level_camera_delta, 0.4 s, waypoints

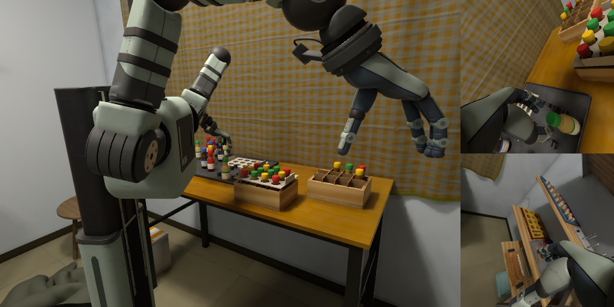R 192 92 333, 0 100 0, 100 0 -10, 81, tips 13 -10 103, 18 89 104, 3 90 105, -11 90 102. L -43 320 1207, 1 100 -1, -87 1 -49, 34, tips 13 -16 105, 20 -63 106, 5 -63 105, -9 -34 55. Base. Camera 472, -1 27 96, 100 4 0

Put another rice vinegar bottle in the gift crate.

R501501500 L505530504501500501501t500499500i499501500m500500500r500500499 B500500500
